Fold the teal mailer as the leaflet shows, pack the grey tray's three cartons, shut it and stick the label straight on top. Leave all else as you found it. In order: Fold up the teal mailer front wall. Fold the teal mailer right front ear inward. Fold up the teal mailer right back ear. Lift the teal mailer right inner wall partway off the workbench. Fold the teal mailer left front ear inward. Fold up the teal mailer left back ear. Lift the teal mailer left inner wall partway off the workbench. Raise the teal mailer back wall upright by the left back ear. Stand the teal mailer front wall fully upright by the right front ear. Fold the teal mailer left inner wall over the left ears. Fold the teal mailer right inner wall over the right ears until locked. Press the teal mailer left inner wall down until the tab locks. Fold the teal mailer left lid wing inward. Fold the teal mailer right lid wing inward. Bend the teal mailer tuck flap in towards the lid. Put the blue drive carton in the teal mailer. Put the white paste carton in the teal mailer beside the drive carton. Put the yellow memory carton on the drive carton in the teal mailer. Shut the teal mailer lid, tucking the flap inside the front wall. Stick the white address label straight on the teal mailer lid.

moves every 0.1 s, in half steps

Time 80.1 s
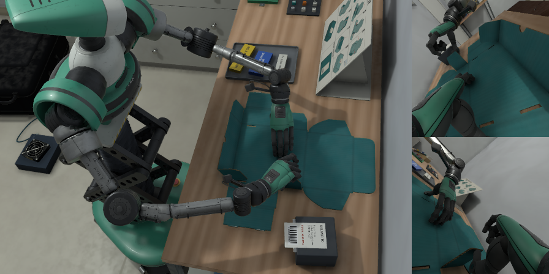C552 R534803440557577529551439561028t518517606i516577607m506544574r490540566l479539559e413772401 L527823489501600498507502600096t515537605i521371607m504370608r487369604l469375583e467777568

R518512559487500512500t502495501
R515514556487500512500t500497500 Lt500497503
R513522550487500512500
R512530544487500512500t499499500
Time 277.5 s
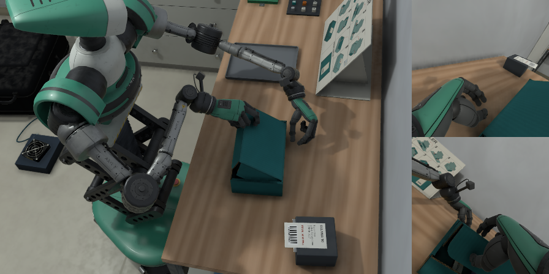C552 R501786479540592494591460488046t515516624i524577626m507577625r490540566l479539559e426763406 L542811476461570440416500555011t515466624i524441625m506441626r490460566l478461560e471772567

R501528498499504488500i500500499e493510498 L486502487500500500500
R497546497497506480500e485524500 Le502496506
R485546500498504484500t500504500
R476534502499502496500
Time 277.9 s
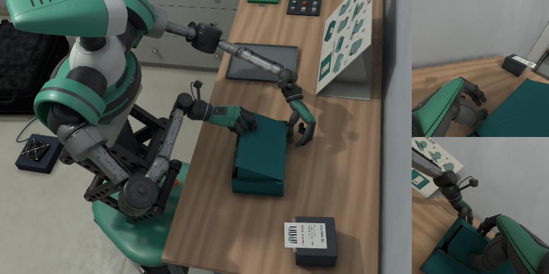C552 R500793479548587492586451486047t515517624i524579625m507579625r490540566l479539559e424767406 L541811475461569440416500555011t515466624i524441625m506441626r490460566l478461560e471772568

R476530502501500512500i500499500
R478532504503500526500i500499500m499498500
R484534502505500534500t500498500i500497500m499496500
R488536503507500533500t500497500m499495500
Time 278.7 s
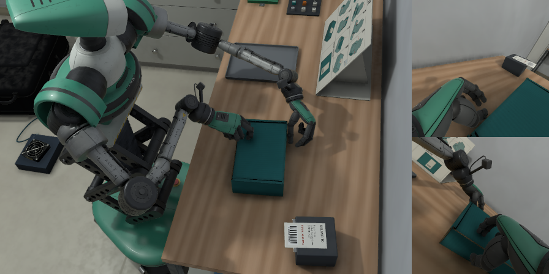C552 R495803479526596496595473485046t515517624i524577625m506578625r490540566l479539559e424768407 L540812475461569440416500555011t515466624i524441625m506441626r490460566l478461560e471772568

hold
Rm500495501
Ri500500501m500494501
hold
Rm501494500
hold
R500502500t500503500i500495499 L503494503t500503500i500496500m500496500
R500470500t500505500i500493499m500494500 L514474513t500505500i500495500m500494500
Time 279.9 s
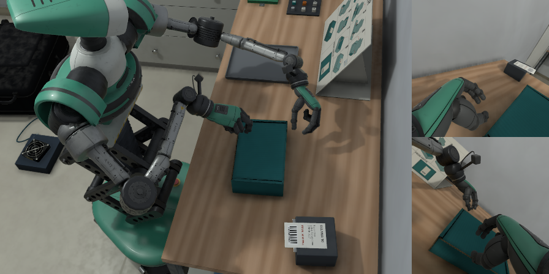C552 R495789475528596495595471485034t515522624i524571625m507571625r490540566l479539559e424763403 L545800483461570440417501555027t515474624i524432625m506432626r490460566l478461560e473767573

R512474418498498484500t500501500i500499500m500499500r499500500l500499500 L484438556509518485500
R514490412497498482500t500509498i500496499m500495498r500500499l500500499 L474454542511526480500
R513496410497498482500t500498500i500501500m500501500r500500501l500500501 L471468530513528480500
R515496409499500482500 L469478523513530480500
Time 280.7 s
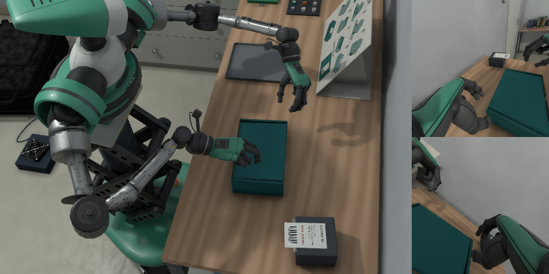C552 R502784439551586493585449488030t515524624i523569625m506570625r490540566l479539560e396753384 L535787497467588467443510582044t515483624i524424625m506424626r490460566l478461560e472761585

R513496410497500482500 L468484521513528478500
R513496410497500482500 L468484521513528478500
R514496412499500482500 L468484519513528478500
R515496409499500482500 L470482518515528478500e497480521
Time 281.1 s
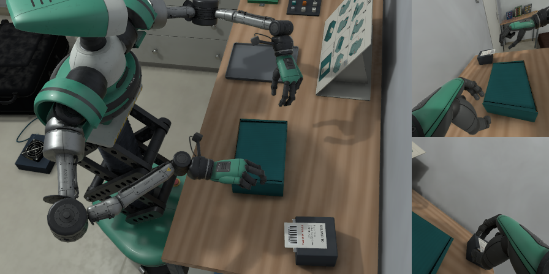C552 R504783423560580492579440490031t515524624i523569625m506570625r490540566l479539560e385749381 L529785502476595479460510591044t515483624i524424625m506424626r490460566l478461560e471758590

R515496409497498482500 L468484519515528478500e497478521
R513496410497498482500 L468484521513530478500
R514496412497500482500 L468484521513530478500
R514496412497500482500 L468484521513528478500
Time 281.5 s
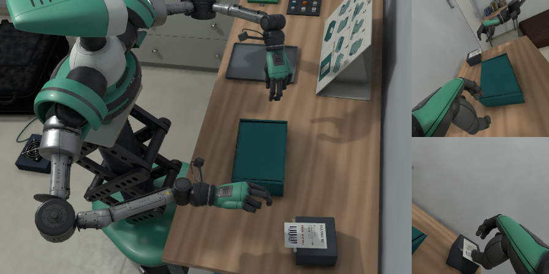C552 R508782402571570491570429492031t515524624i523569625m506570625r490540566l479539560e379747380 L523781507491599494483505599044t515483624i524424625m506424626r490460566l478461560e470754594

R514496418497500482500 L470486518511524480500
R507498448e498502501 L480492511507516488500
R504500482
hold
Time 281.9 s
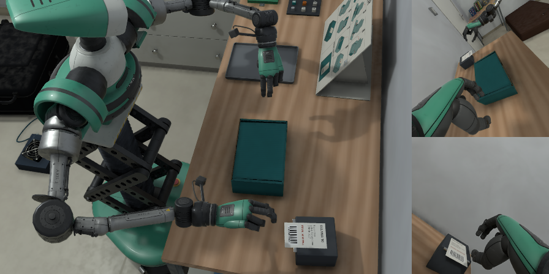C552 R510781390576564491564424493031t515524624i523569625m506570625r490540566l479539560e378748380 L519779510501600500495500600044t515483624i524424625m506424626r490460566l478461560e469753597

hold
hold
R500506500
R510536499500498500500
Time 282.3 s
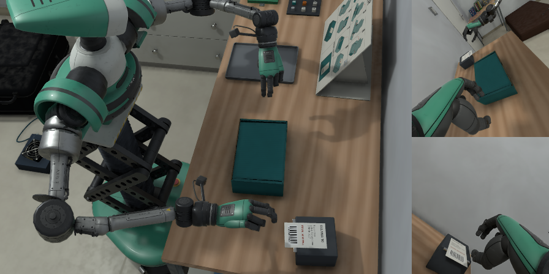C552 R510782390576565490564424493031t515524624i523569625m506570625r490540566l479539560e378748380 L519779510500600500495500600044t515483624i524424625m506424626r490460566l478461560e469753597

R520570499
R529588499500496500500
R534582495
R536558497500498500500e539546523 L500498500
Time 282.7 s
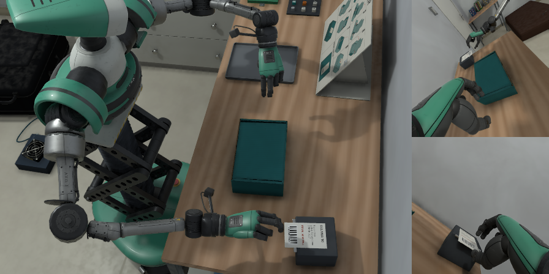C552 R515796390576565492564424494031t515524624i523569625m506570625r490540566l479539560e384760384 L519779510500600500495500600044t515483624i524424625m506424626r490460566l478461560e469753597

R539528498e538528517
R541508498e537518515
R538504496e535518516
R524502498e521510511
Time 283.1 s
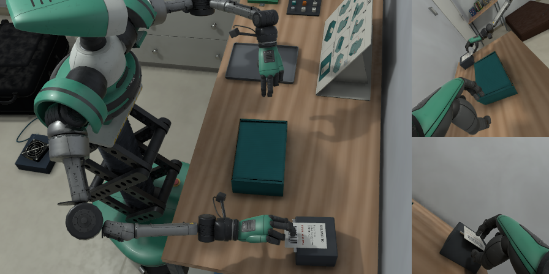C552 R524802389576565493564424494031t515524624i523569625m506570625r490540566l479539560e392765387 L519779510500600500495500600044t515483624i524424625m506424626r490460566l478461560e469753597

R508500500e509504504
Re502500499
Rt500502501i500498501m500497500
Rt500504501i500496501m500495500
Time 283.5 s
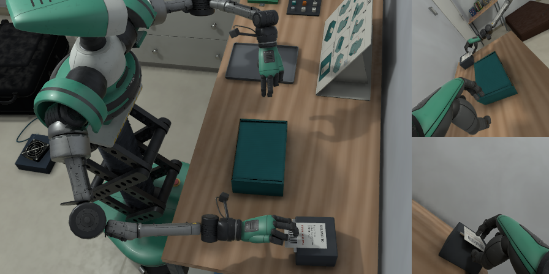C552 R525802389576565492564424494030t515524624i523569625m506569625r490540566l479539560e393765388 L519779510500600500495500600044t515483624i524424625m506424626r490460566l478461560e469753597

R499498498t500504500i500495500m500495500
Rt500506500i500493500m500494500
Rt500505500i500493500m500494500
Rt500504500i500494500m500494500
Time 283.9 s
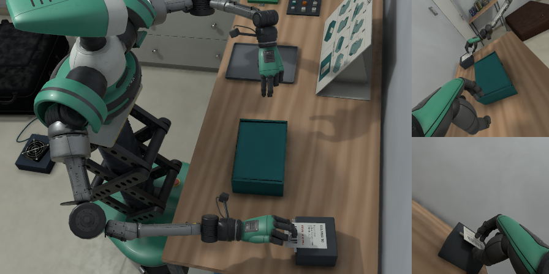C552 R525802389576565492564424494017t515530625i523562626m506562626r490540566l479539560e393765388 L519779510500600500495500600044t515483624i524424625m506424626r490460566l478461560e469753597

Rt500505500i500493500m500494500
Rt500505500i500493500m500494500
Rt499505500i500493500m500494500
Rt499505500i500494499m500494500
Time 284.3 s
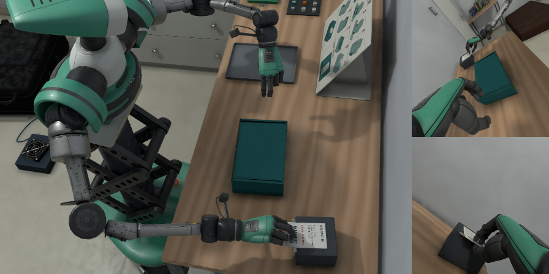C552 R525802389576565492564424494004t515535625i524554627m507555626r490540566l479539560e393765388 L519779510500600500495500600044t515483624i524424625m506424626r490460566l478461560e469753597

Rt500506500i500497499
Rm500499499
Rt501510497i499493498m499494497r500500499l500500499
Rt501517493i497488496m499490494r500500497l500500497
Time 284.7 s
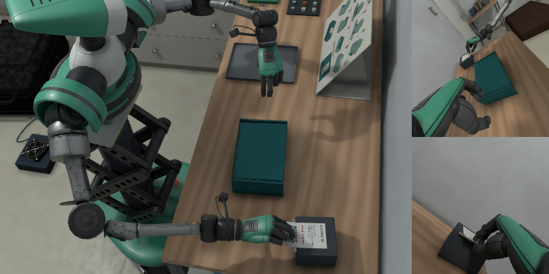C552 R525802389576564492564424494001t515537625i524554627m507554626r490540566l479539560e392765388 L519779510500600500495500600044t515483624i524424625m506424626r490460566l478461560e469753597

Rt502522490i496485494m498487493l501500497
R501504502m499487493r500500497
Rt502518492i496486494r500500497l501501498
R498504501r500500497l500500498
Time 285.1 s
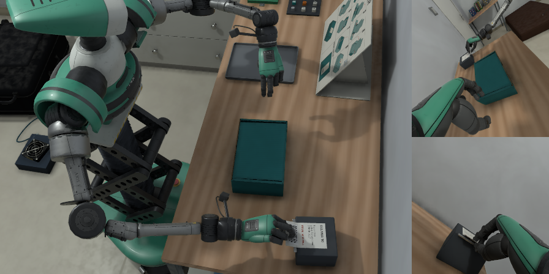C552 R525801389576564492564423494000t516540624i525551626m508552625r490540562l479540556e393765388 L519779510500600500495500600044t515483624i524424625m506424626r490460566l478461560e469753597

Rr500500497l500500498
R497504503m496489494r500500497l500500498
hold
Rr500501497l500501498
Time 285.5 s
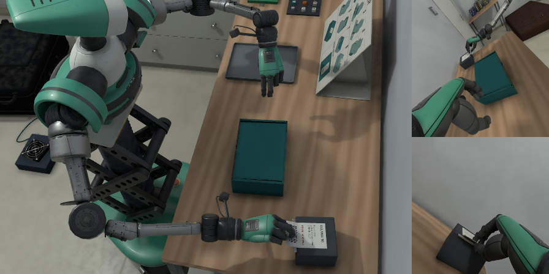C552 R525801389576564492564423494000t515540624i525551626m506552625r490540559l479540554e393765388 L519779510500600500495500600044t515483624i524424625m506424626r490460566l478461560e469753597

R496502501
hold
Rt503519492r499501499l500501499
hold
hold
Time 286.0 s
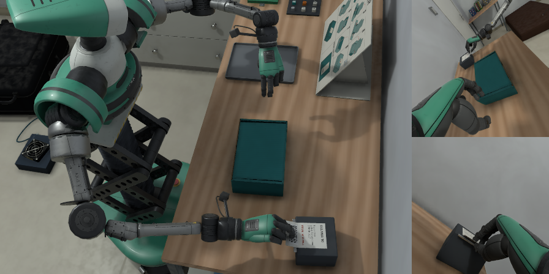C552 R525801389576564492564423494000t515540624i525551626m505552625r490541557l478541552e393765388 L519779510500600500495500600044t515483624i524424625m506424626r490460566l478461560e469753597

R500488500r500502499l500501499
R504472501
R506460500
R506458500
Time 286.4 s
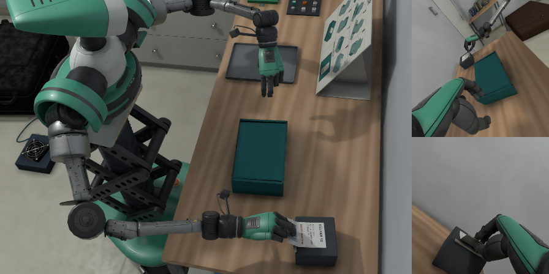C552 R526796389576565492564424494000t515541623i525550626m505551625r490543556l478542551e393762387 L519779510500600500495500600044t515483624i524424625m506424626r490460566l478461560e469753597

R508458500
R510460499
R512458497
R510460499
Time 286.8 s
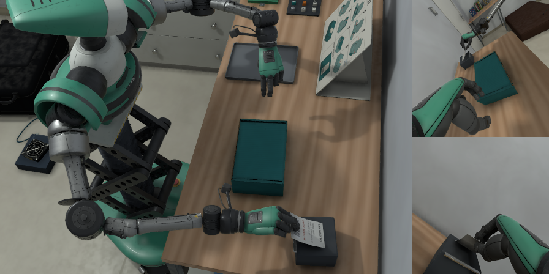C552 R528788389576565492564424494000t515541623i525550626m505551625r490543556l478542551e394758385 L519779510500600500495500600044t515483624i524424625m506424626r490460566l478461560e469753597

R508460500
R508458500t503517493i495487494
R508452500
R508446500
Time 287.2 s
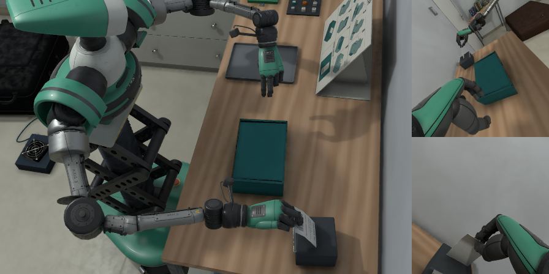C552 R530780389576565492564424494000t515541623i523550626m505551625r490543556l478542551e395753383 L519779510500600500495500600044t515483624i524424625m506424626r490460566l478461560e469753597

R508444500
R508446500e506462492
R504464499e505474495
Re501488498
